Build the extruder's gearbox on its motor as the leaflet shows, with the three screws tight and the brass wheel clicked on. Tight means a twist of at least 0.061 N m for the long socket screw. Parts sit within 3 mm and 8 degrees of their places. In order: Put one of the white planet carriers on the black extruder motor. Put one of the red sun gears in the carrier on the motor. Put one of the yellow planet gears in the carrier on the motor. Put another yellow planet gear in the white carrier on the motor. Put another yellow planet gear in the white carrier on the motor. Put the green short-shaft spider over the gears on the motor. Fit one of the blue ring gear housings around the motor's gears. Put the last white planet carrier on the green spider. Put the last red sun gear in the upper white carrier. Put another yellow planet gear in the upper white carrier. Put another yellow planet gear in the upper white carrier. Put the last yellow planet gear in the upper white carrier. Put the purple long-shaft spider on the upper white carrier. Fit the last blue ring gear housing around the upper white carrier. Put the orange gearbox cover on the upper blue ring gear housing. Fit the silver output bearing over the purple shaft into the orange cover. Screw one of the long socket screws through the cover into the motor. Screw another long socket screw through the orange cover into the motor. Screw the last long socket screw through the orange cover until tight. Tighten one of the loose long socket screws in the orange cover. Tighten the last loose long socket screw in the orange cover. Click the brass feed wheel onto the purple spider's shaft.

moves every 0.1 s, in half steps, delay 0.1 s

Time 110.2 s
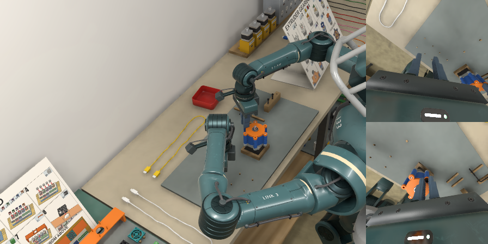C542 R527769533501600500472500596008e593717569 L502765473500600499512501599029e499709398

hold
R500500500500508500500
R500500500500550500500
R501500502500596500500
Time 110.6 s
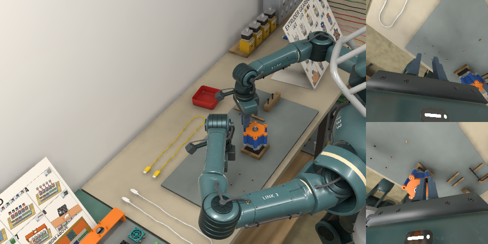C542 R527769533501600500477500597007e593717569 L502765473500600499512501599029e499709398

R501500502500620500500
R501500502502624499500
R501500502500624500500
R500500500500624500500
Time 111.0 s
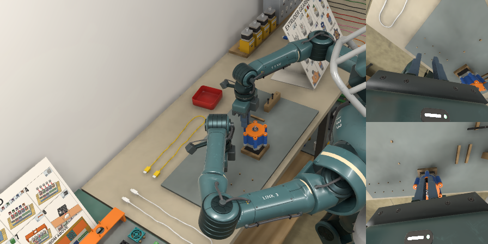C542 R527769534501600500558499582007e593716569 L502765473500600499512501599029e499709398

R502500499500624500500
R502500499500624500500e502484499
R502500499500624500500
R502500499500626500500
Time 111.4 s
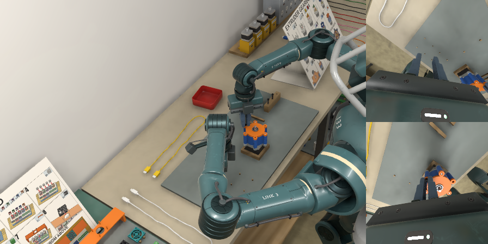C542 R528769534501600500600499506007e593714569 L502765473500600499512501599029e499709398

R502500499500624500500
R499500498500624500500
R499500498500626500500
R499500498500626500500
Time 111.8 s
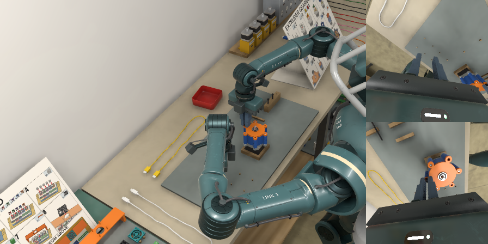C542 R528769534501600500567499426007e594712569 L502765473500600499512501599029e499709398

R499500498500624500500
R499500498500624500500
R499500498500624500500
R497500499500624500500
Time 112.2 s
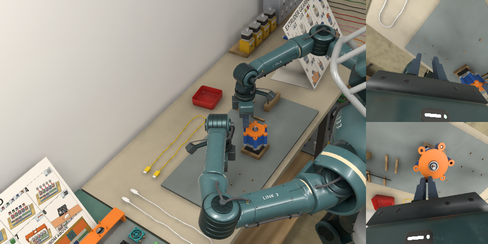C542 R528769533501600500484500401007e594710568 L502765473500600499512501599029e499709398

R497500499500624500500e500484496
R497500499500626500500
R498500501500626500500
R498500501500624500500
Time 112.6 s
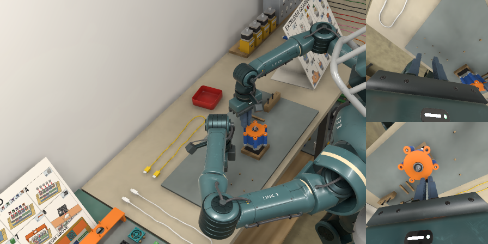C542 R528769533501600499413500451007e594707568 L503765473500600499512501599029e499709398

R498500501502624499500
R498500501502626499500
R498500501500626500500
R499500503500616500500e501478493
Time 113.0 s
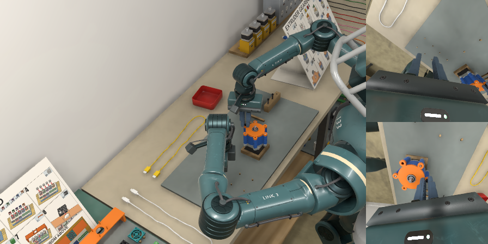C542 R528769533501600500407501538007e594704566 L502765473500600499512501599029e499709398

R499500503500574500500
R499500503500530500500
hold
hold
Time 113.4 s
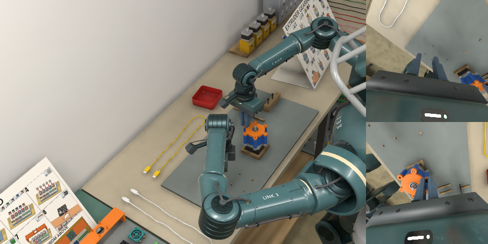C542 R527769533501600499433501574007e594702566 L502765473500600499512501599029e499709398

R500500500502500499510
R500500500502500499508
R500500500500498500500
hold
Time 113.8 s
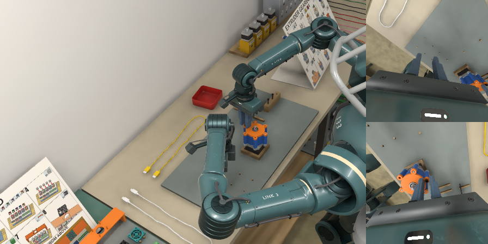C542 R527769533501600500433501574015e594701565 L502765473500600499512501599029e499709398

R500496500
R502478504500490500500
R507460510500476500500
R515466524500454500500
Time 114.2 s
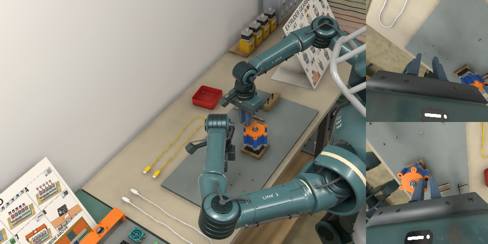C542 R528766534501600500429501571015e594701565 L502765473500600499512501599029e499709398

R521486534500432500505
R526504545500410500500
R528512551500398500500
R531516552500392500500
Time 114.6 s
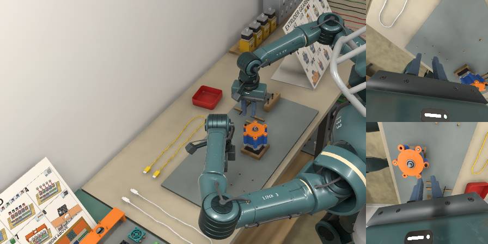C542 R532764542500600500403500525020e600701570 L502765473500600499512501599029e499709398

R531516552500390500500
R532518554500390500500
R532516554500390500500
R532516554500390500500
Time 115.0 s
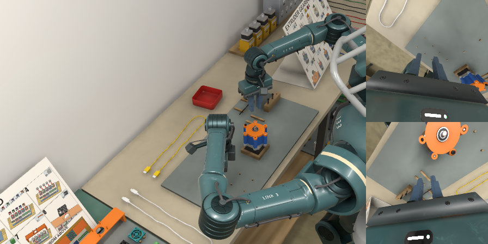C542 R539767553500600499414500449020e608706578 L502765473500600499512501599029e499709398

R529516553500390500500
R530518555500390500500e539514520
R530516555500390500500
R532516554500390500500
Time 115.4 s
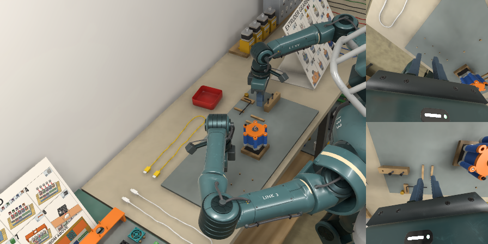C542 R545770564500600499476499403020e616711583 L502765473500600499512501599029e499709398

R532516554500390500500
R530516555500390500500
R527516554501394502500
R522522543500414500500
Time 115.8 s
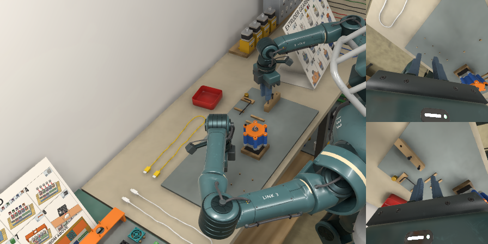C542 R552774575501600499552499414020e624715586 L502765473500600499512501599029e499709398

R517524530500438500500
R509518516500464500500
hold
hold
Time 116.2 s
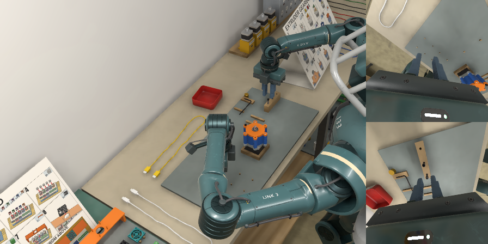C542 R555778581501600499580499440020e629718588 L502765473500600499512501599029e499709398

hold
hold
R500516500
R500530500
R500526500
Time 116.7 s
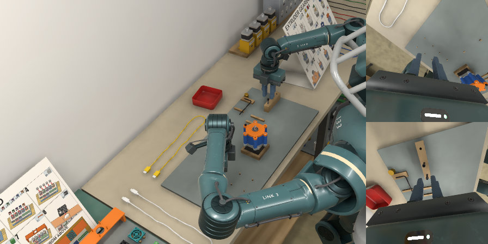C542 R555780581501600499580499440020e629718588 L502765473500600499512501599029e499709398

R500510500500500500480
hold
hold
hold
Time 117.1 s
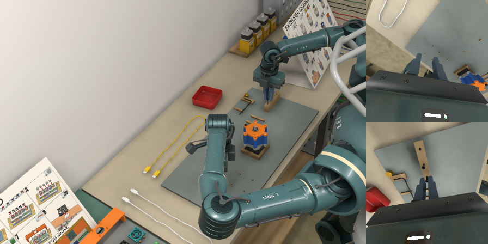C542 R555782581501600499580499440008e629720588 L502765473500600499512501599029e499709398

R500494500
R500472500e499478498
R499446498e501468497
R498424496502496499500
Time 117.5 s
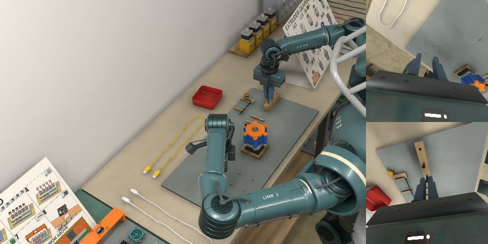C542 R555778581501600499580499440007e629718588 L502765473500600499512501599029e499709398

R497414493502490499500
R494414476500466500500
R492426460500442500500
R489448448500426500500
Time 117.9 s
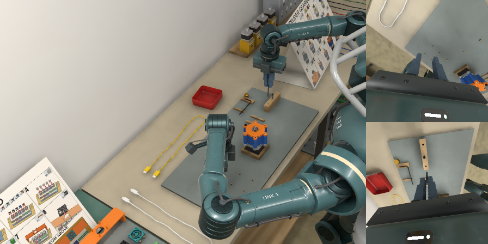C542 R554761577501600499589499454007e628711587 L502765473500600499512501599029e499709398

R488468440499416498500
R486482432499406498500
R486486426500394500500e467492488
R484488422498388501500e463490485
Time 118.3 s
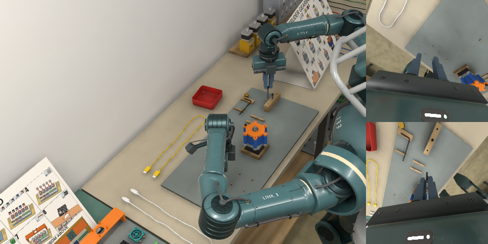C542 R551755564501600500599499516007e623708585 L502765473500600499512501599029e499709398

R483488420498388501500
R483488420500388500500
R483488420500388500500
R483486420499386498500
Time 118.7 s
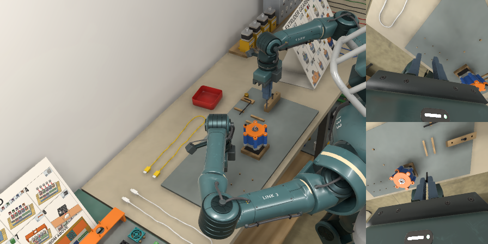C542 R548752548501600500556499583007e615707581 L502765473500600499512501599029e499709398

R484490422499390498500
R488498436498410501500
R491508454498434501500
R494508476500464500500
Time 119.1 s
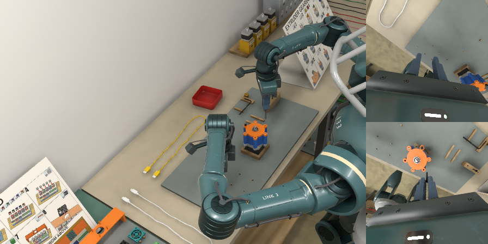C542 R545750533501600500488500599007e605708576 L502765473500600499512501599029e499709398

R499504492500488500500
hold
R501500502
R499502503500496500500
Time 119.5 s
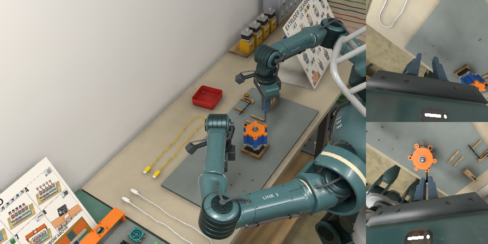C542 R544751531501600500478500597007e603709575 L502765473500600499512501599029e499709398

R498510501502476499500e500500500
R498518501501458497500
R500522500501466497500
R500524500
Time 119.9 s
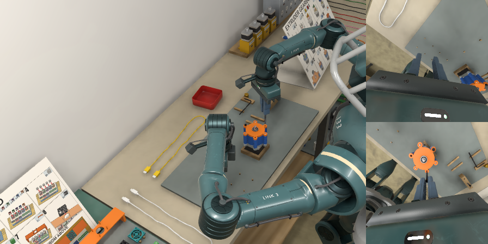C542 R544754531502600500459500591007e603709575 L502765473500600499512501599029e499709398

R500530500
R500536500500500500500
R501544502
R500546500
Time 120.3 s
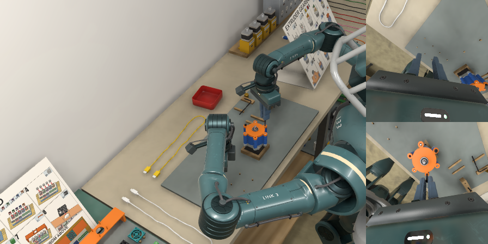C542 R544761531502600501457500590007e602713576 L502765473500600499512501599029e499709398

R500540500
R500530500
R500518500
hold
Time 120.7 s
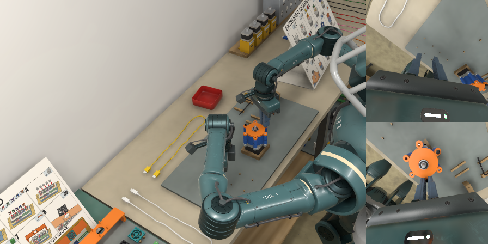C542 R544768531502600501457500590007e602717576 L502765473500600499512501599029e499709398

R500502500
hold
R500502500500508500500
R500502500500548500500
R499502503500594500500
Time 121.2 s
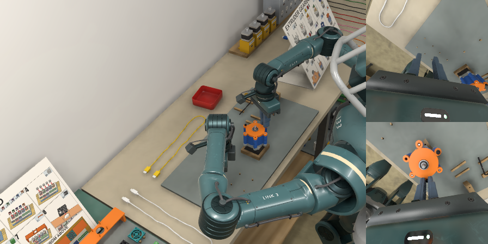C542 R544768531502600501459500591007e602717576 L502765473500600499512501599029e499709398

R501502502500620500500
R501502502500626500500e505490502
R501502502500626500500
R501502502500626500500
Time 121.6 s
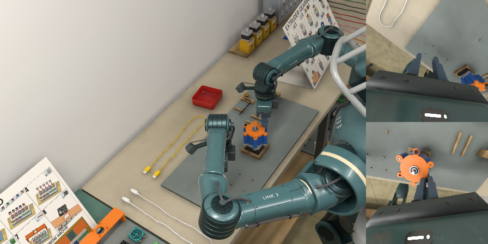C542 R544768532502600499532500595007e603716577 L502765473500600499512501599029e499709398

R501502502500626500500
R501502502500626500500
R503502501500626500500e504484500
R503502501500626500500
